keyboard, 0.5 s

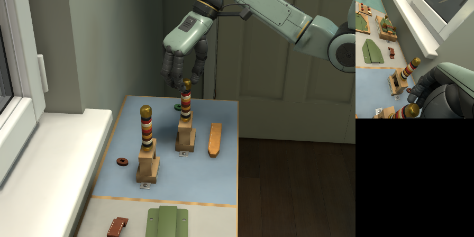R 21 625 1140, 0 100 1, -79 0 -62, 27, tips 19 33 148, 30 79 150, 8 80 150, -13 49 79. Camera 813, 0 54 84, 100 0 0

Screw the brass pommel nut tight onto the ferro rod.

> a1 q18 x22 thumb 0 7 -1 index 0 -6 -1 middle 0 -6 -1
